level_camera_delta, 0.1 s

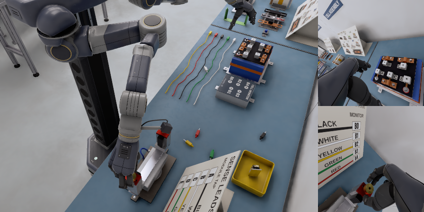R -88 727 335, 0 100 1, -27 1 -96, 32, tips 15 23 124, 24 70 126, 6 71 125, -10 41 65, -22 40 57. L 393 669 1072, 7 100 -4, -95 6 -30, 96, tips 15 12 123, 21 -106 124, 4 -106 125, -13 -107 122, -28 -104 102. Base. Camera 902, 0 76 64, 100 1 0

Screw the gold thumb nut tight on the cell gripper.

R499501500499468500501t500499500m500500500r500500502l501500502 L500501500 B500500500
